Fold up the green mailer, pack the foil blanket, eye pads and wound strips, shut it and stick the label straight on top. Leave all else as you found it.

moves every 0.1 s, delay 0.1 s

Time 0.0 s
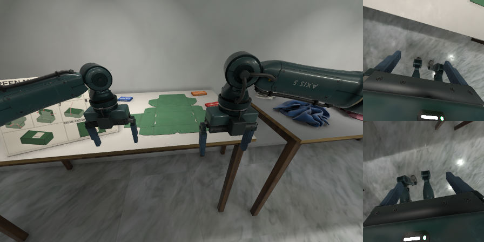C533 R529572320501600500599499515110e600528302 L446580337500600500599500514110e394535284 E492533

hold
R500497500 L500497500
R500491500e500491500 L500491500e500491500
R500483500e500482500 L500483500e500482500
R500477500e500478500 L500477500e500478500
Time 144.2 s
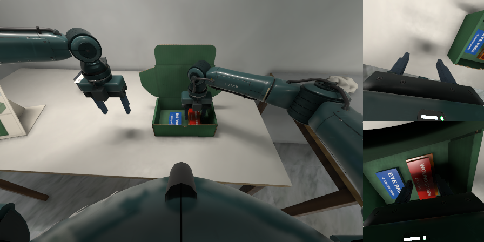C549 R513613350500600500600500500060e576554309 L443588334500600500600500501070e388518285 E500549

hold
hold
R500480500 L513482510501513497493
R501460500 L526464519502525493486
R504454498501500500500 L532457521502529492500
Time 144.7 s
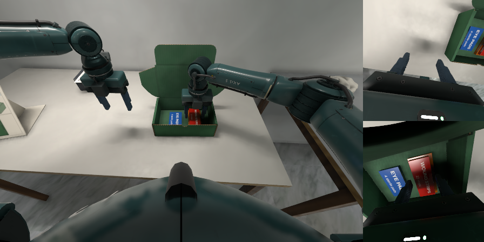C549 R513607350500600500600500501060e577552309 L447582337504600501599497488064e389517286 E500549

R508461495502500500487 L531459521502530492489
R520476490507500500500 L531459521502530492500e523490515
R532491483513500500477 L531458521503529492495e526488515
R539499480516500500500 L532457521505529492500
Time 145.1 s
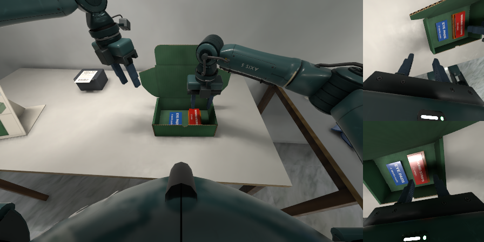C549 R520594347500600509600500500044e584545308 L460564347516599499583486446045e397514292 E500549

R538500480515500500500 L531459521507529492495
R523500487509500500500 L530462521508528492500
L530465521508528492497
R500501500 L531472523508528491500
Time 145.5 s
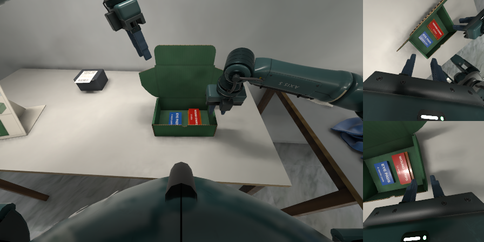C549 R532593340499596527600501500034e602545298 L473546356528596499550485415036e410511299 E500549

L534481524508528491500
L536497525509526492500
L534510524510522493500
L523512517507515495500
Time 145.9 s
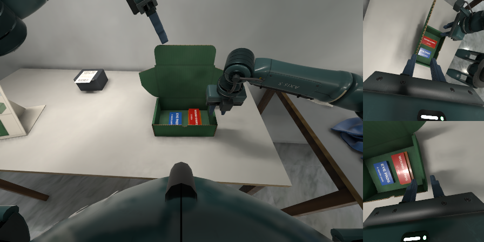C549 R532594340499597526600501500034e602545298 L488541367539592497511492401036e428512306 E500549

L511506509504507498500
L503502504502502499500
hold
hold
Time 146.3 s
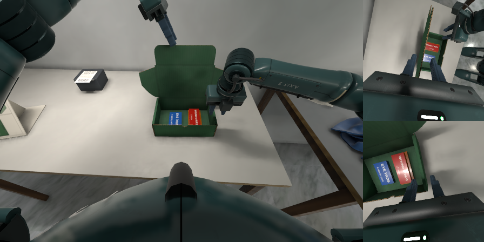C549 R532594340499597526600500500034e602545298 L493543370542591497500497400036e436515308 E500549

hold
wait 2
R499513501500500499495 L506513499500500500493e496502500
R498526501500500499490 L512526498500500500480
R499532501 L513531498
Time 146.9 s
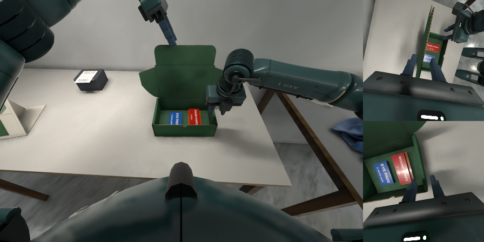C549 R532596341500597526600500500032e602546299 L494546370542591498500497400032e435516308 E500549

R500529501 L512526499
R500517500 L508515500
R500506500 L503505500
R500500500
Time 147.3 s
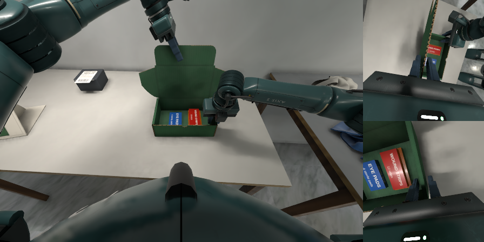C549 R531607341500597526600500500024e601551298 L499556369542591497500497400016e434521310 E500549

R500500500500500500483 L499500500500500500484
L500500500
hold
hold
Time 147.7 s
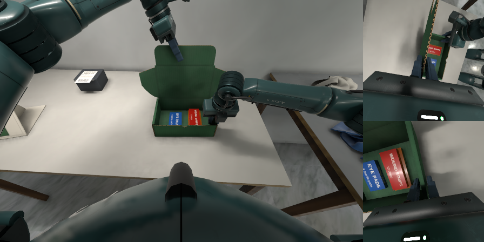C549 R532608341500597526600500500016e601551298 L499557369542591497500497400006e434521310 E500549

hold
hold
R500500500500500500497
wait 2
L500501500512500500500
L500501499523499501500e459492490
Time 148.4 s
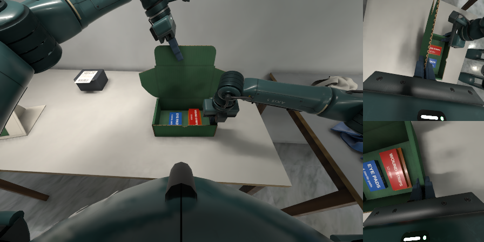C549 R532608341500597526600500500009e601551298 L499557370542591499500499400002e434521310 E500549

L499502498526499500500
L499502500526499501500
L499504505527499501500
L499505511528499501500e481494491
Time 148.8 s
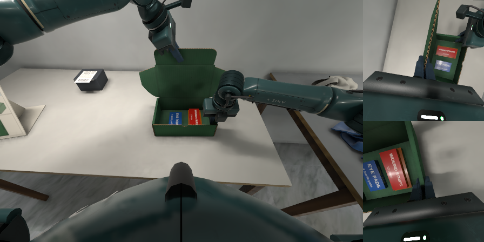C549 R532607341500597526600500500009e601551298 L499557369542584534500537407002e418518305 E500549

L499507515527499501500e486496493
L499509517527499501500
L499511517527499501500
L499513516526499501500
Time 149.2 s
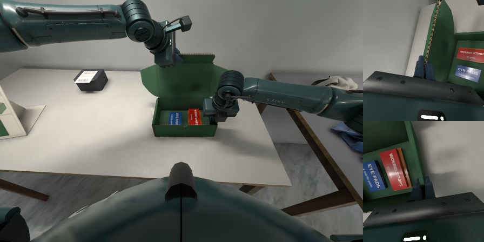C549 R532607341500597526600500500009e601551298 L499559374542563565500572430002e411517302 E500549

L499514514525499501500
L499515513525499501500
L499516512525499501500
L499517512524499501500
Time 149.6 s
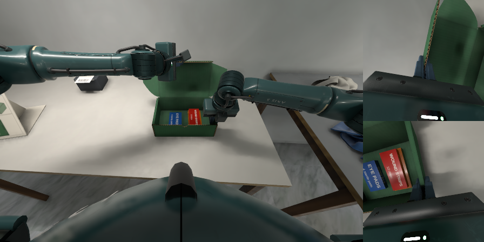C549 R532607341500597526600500500009e601551298 L499564379543532585500594465002e408530303 E500549

L499517513524499501500
L498518512524498500500e508547498
L498518511525498500500
R500500500 L498517509523498500500
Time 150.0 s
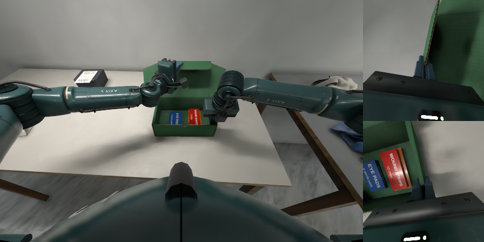C549 R531607341500597526600500500009e601551298 L499568384543496590501600504002e409552303 E500549

L498513505513498500500
L498507500502498500500
L497496489488498500500
L497486476478498500500e482466501
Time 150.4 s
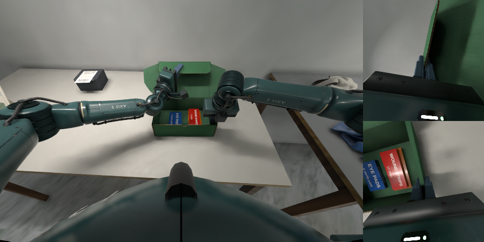C549 R531607341500597526600500500009e601551298 L499570385543482588501598519002e412562302 E500549

L499482466475498500500
L499484463477499500510
L500489461482499500500
R500500500500500500510 L498493462487499500522
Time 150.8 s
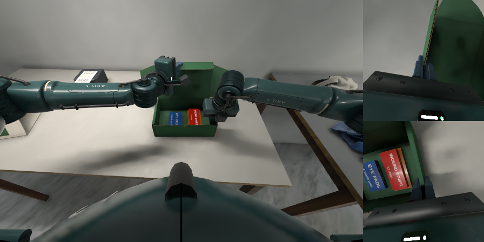C549 R531607341500597526600500500009e601551298 L499563369543514589500599485009e404546302 E500549

R500499500 L491494473491499500500
R500495500500500500515 L483494485495499500513e483487490
R500483500 L474495489497499500500
R501471500499501500503 L468495487
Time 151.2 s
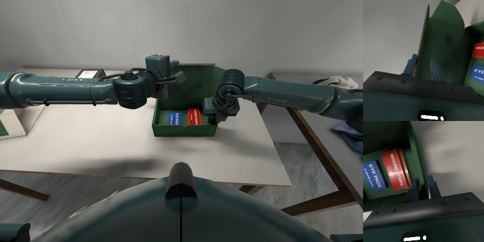C549 R531605341500597526600500501025e601551298 L494560358542524588500597474034e398540298 E500549

R504464501498505502500 L461494484499500500500
R509462502497511505503 L457495484498500500500
R516465503495518508500 L464499494489500501500
R522470505494524511503 L475503506479500501500e489472483
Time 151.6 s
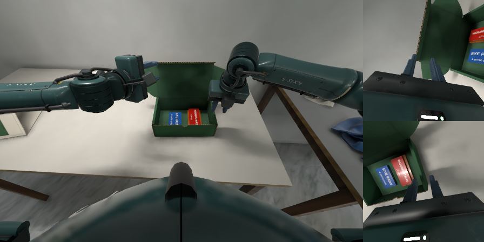C549 R534589341498597523599505489031e603545298 L477558351542528587500595470034e384538285 E500549

R524473506493525511500 L483506514474499501500
R522474505493525511500 L485507516472499501500
R518476508493525510500 L486507517471499501500e509484508
R516478512493525510500 L487505517470499501500e513492514
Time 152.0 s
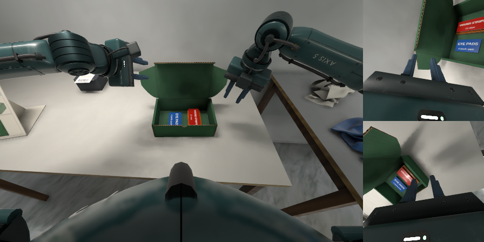C549 R544578344489598515586517452034e609541293 L469561358540559570499577436034e381526281 E500549

R511481518491525508500 L487507516469499501500
R507485522489526506503 L487506515468500501500
R502488526488526505500 L486505515468500500500
R500489529488526505500 L486504515469499500500
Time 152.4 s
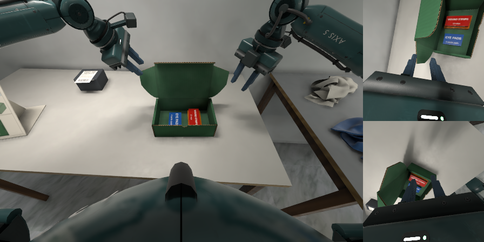C549 R548570352482598506558516420037e608539295 L463563365538585536499539408034e389523289 E500549

R499491527489523504500 L488503513472499501500
R499493523490520503500 L490502511476500501500
R499493520492518503500 L490501510479499501500
R499492522492519503500 L492501507486499501500
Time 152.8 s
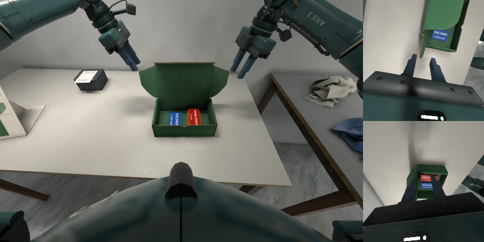C549 R548566363477597496528503404037e597535302 L458564370538593500499500400034e405523301 E500549

R499492525490521504500
R499493519492517503500 L498500501
R499496510497509501500 L499500501500499500500
R500499503499504500500
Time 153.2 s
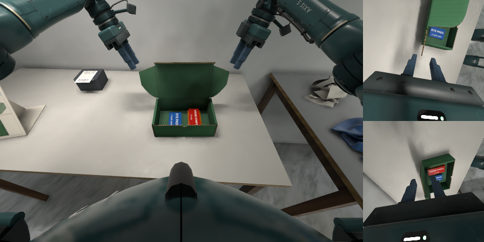C549 R547563372471595491502491400037e586531307 L457564371537592492500492400034e413524305 E500549

R500500501500501500500
hold
hold
R495512501497499500492 L504513501497500500494
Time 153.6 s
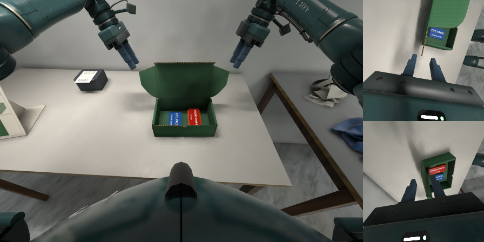C549 R547563372471595492500491400037e584531308 L457564372538592492500491400034e413524305 E500549

R490524502495498500479 L509525501495499500482
R489529501496498500500 L511529500e506510505
R492524498 L509523499499500500500
R496513497 L505513498
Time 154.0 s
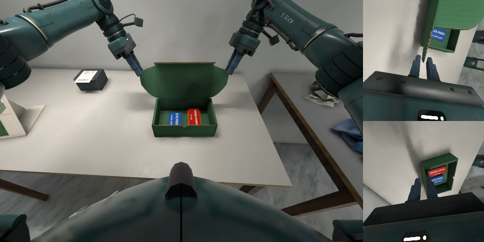C549 R543572372471595486503486401016e580534309 L460573371538592488501486401016e416528306 E500549

R499505500
hold
R500500500500500500484 L500500500500500500484
hold
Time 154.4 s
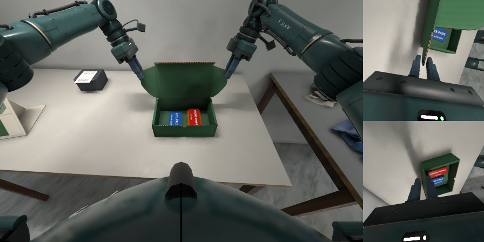C549 R543575372471595486502486401016e581536309 L461576371538592488501486401016e416529307 E500549

hold
hold
hold
hold
R499499494501511499500 L501499494501489502500
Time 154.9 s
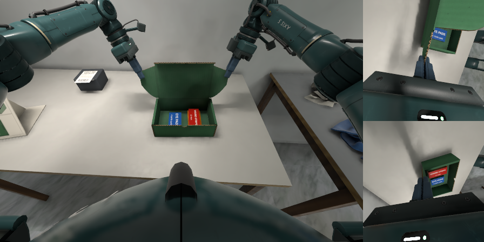C549 R543575372471595486502486401002e581536309 L461576371538592488501486401002e416529307 E500549

R498498488502521498500 L502498489502478503500
R496498485503525498500 L503498485502475503500
R495498486503526498500 L504498486502475502500e474489484
R494499486503526498500 L506499485502474501500e479486485
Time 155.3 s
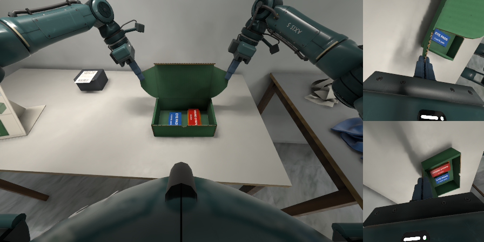C549 R542574368472596496477489403002e591539305 L461575367536593500526490404002e405527302 E500549

R493499486504525499500e521498488 L508499485503474501500
R493500486504525499500 L509500485503475501500
R492500486504526499500 L509500486503475500500
R490501487505526500500 L510501487504475500500
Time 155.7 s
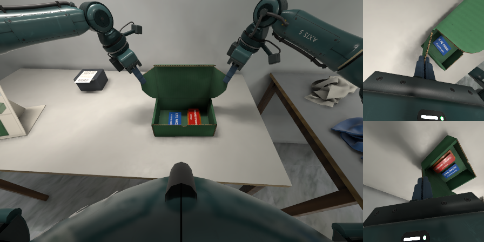C549 R540574362477597512442496419002e601538300 L464575361529594519561497421002e397521295 E500549

R489501489506525501500 L511501488505475499500
R489502489506524501500 L512502488505475498500e504486498
R489502489506525502500 L512503489505475498500e509485501
R488503490506525502500 L513503490505476498500e512488504
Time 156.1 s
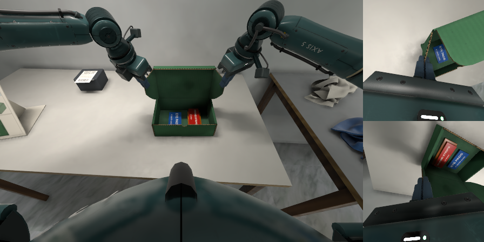C549 R536575356485595527415502447002e604538297 L468576356518592536587502450002e397515293 E500549

R487503491506524503500 L513504491505476497500e515489506
R487504492506524503500 L513504491506476497500e517492508
R488505492508524503500 L513505491507476497500e520495510
R489508490512521504500 L512508490512479496500e520498511
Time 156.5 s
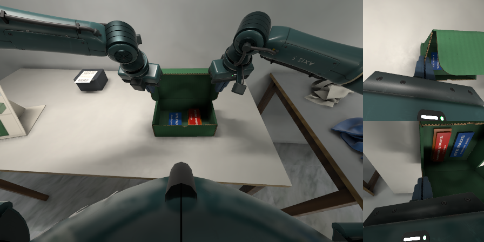C549 R531576352495591540401502483002e602538299 L473577351505587548599502486002e404510295 E500549

R491511488517517504500 L510512488517483496500e519501511
R495516486521509503500 L506517486521491497500e516507511
R499520486524501500500 L501520486524499500500
R501521487524495497500 L498522487524504503500
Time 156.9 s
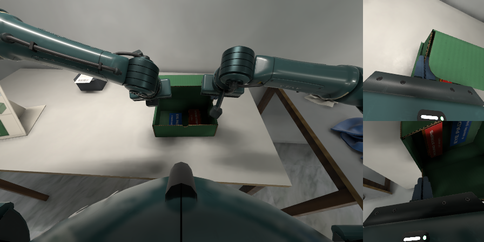C549 R528581346503579562400497508002e601542300 L476582346495573568599497511002e411511300 E500549

R503519489522493496512 L498521489522506504500
R502512493513495497500 L499514493513505503500
R501505498504498498500 L500506498504502502500
hold
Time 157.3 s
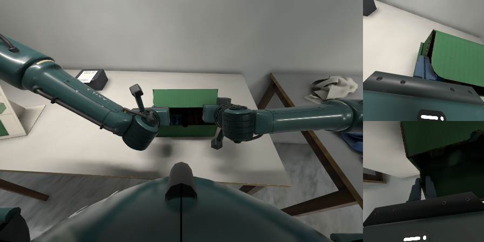C549 R529588341499556583400498500014e604550296 L476589341498548588600498504002e416519305 E500549

R500502499
R501507489
R503512479498497502500e507494495
R512509487491490506500e533479475
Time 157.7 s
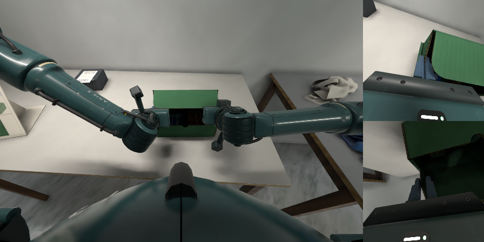C549 R529590340499556583400499500014e604552296 L476589341498548588600498503002e417520305 E500549

R522502500484483510506e553481448
R523495505482479510500
R520490505483478506500
R516483506485478500512
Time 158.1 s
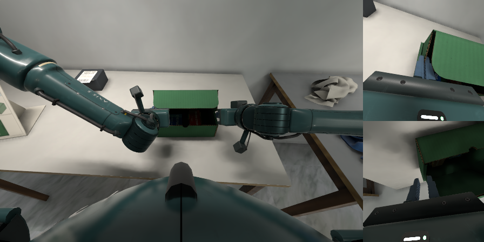C549 R536592337476570568403486479020e621544279 L476589341498548588600499503002e416520305 E500549

R512476506487476492500
R508473505488473486515
R506472504487472483500
R505473504487471483514
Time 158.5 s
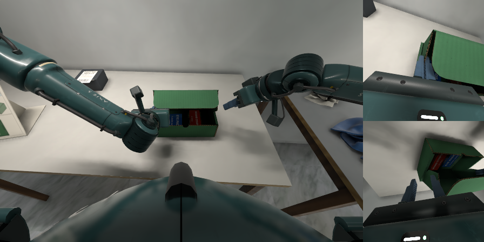C549 R542582339464584540415488449041e624534275 L476590341498548588600499503002e417520305 E500549

R500477504486470486500
R493483505485470488511
R486488506484470491500
R481492507483469493510
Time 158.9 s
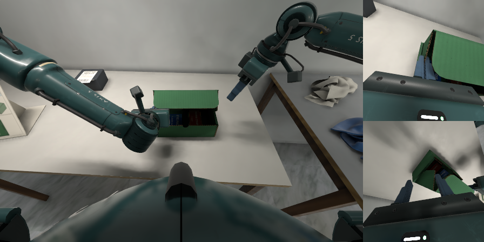C549 R542572341473596507443490419063e613527288 L476590341498548588600499503002e417520305 E500549

R480494508483469493500
R480494508483470493509
R481495507483471494500e437493528
R476499504486476495500e439489519
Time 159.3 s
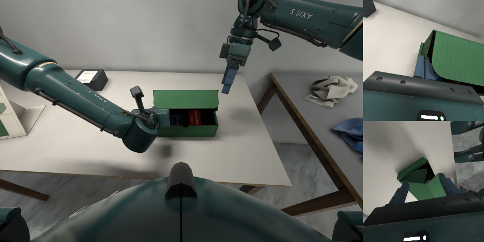C549 R533568345489595472482470406081e590525304 L476590341498548588600499503002e417520305 E500549

R466505500494487497500e452489511
R462513496e469497506
R468517494
R478516494 L500501501499500500512
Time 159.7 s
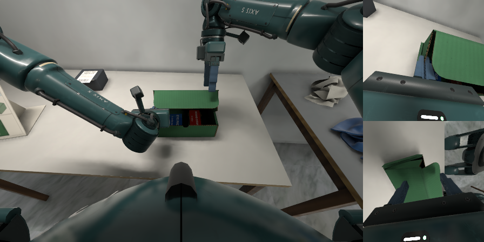C549 R520571344501591458502458409081e569521310 L476590341498548588600499503002e417520305 E500549

R490509497
hold
hold
L499502496
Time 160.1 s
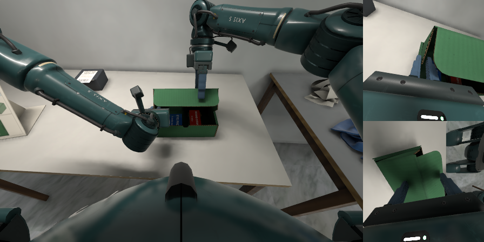C549 R514575343501591459501459409081e566523311 L476590341498549587600499503014e416520305 E500549

L499508486e507505503
L498510480496500500500
L493505482486501499500
R500500499499500500500 L487500487477502499496e466479480
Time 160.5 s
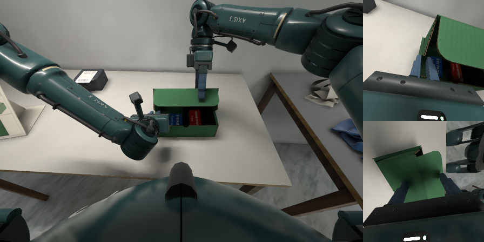C549 R514574343501591459501459409081e566523311 L475592336498551586600499503014e417521306 E500549

L485496489472503498500e462474472
R500502500503500500491 L484491489474503497500e462476468
R500507500513500500500 L481485487482502496500
R500510499521500500488 L478481484489501497500
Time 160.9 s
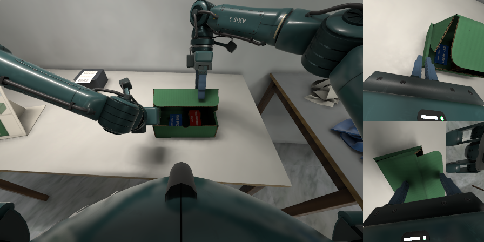C549 R514575343501592460501460408075e567523311 L469591331503578562600496500010e402511295 E500549

R500511499523500501500 L477479483491501497500
R500511500523500501490 L481483487493501498500
R500512501523500500490 L490491493496500499500
R500514499523500500490
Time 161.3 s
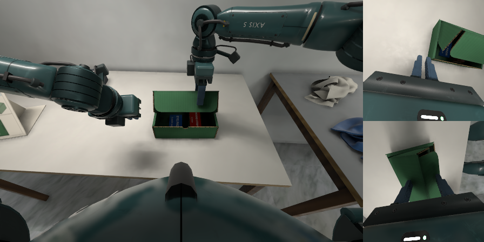C549 R514579343500600493501493400056e578518307 L460582324508586550600491499010e388508280 E500549

R500515499523500500500e513490492
R501517497522500500494
R500518496522500500500
R501520494521500500500
